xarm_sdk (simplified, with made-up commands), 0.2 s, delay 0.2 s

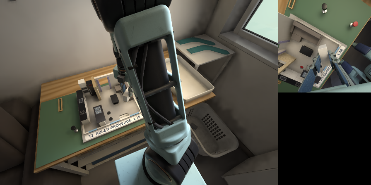R 427 14 180, 0 1 -100, -68 -73 0, 27. Base. Camera -9 108 730, 58 -22 -78, -36 -93 0
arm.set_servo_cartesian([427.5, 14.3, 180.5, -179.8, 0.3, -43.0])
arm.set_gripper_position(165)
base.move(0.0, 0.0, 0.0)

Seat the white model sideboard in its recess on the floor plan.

arm.set_servo_cartesian([377.9, 55.6, 154.6, -180.4, 0.7, -78.3])
arm.set_gripper_position(0)
base.move(0.0, 0.1, 0.0)
